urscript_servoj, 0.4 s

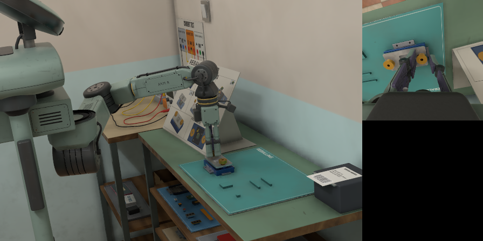R joints -74 98 76 110 -103 -100 153, 655 137 58, 0 0 -100, 20 98 0, 32. Torso joints 574. Camera 111 -1446 638, 26 92 -27, 95 -30 -11
servoj([-1.2867, 1.7181, 1.3265, 1.9266, -1.7939, -1.7462, 2.6654])
rq_move(188)
set_torso([0.574])

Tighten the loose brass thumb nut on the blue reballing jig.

servoj([-1.2971, 1.7659, 1.3593, 1.9283, -1.8272, -1.7004, 2.0232])
